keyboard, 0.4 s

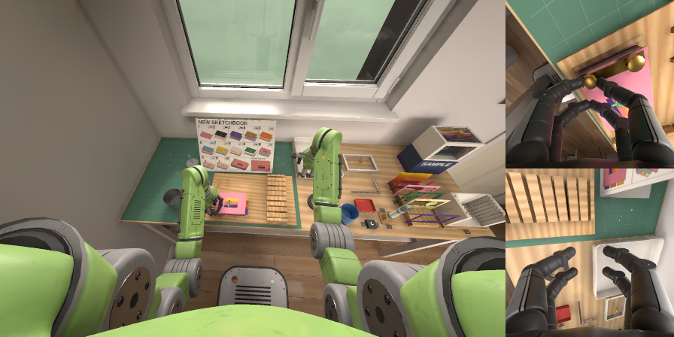R 237 645 459, -3 97 26, 5 -25 97, 39, tips 19 -28 147, 18 28 147, -18 28 147, -18 -28 147. L -179 764 307, 12 99 -7, 50 0 86, 16, tips 19 16 146, 18 -16 147, -18 -5 143, -18 5 143. Base. Head 2 55. Camera 833, 0 82 58, 100 0 0

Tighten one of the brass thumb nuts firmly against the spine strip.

L> a2 s1 e7 x15
